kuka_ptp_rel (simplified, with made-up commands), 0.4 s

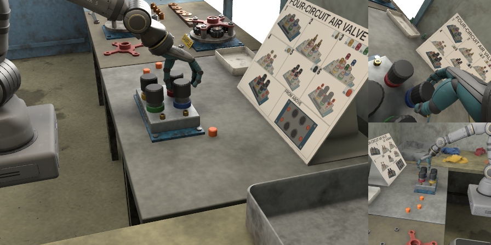R joints 21 7 14 112 8 26 -15, 512 -35 103, -1 0 -100, 100 1 -1, 54, tips 13 6 104, 20 72 105, 5 73 105. Torso joints 510. Base. Camera 253 -1029 562, 22 84 -49, 96 -27 -2

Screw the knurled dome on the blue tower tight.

PTP_REL {A1 12.43, A2 12.79, A3 9.12, A4 -14.99, A5 11.00, A6 24.74, A7 -47.14}
GRIP(54.6)
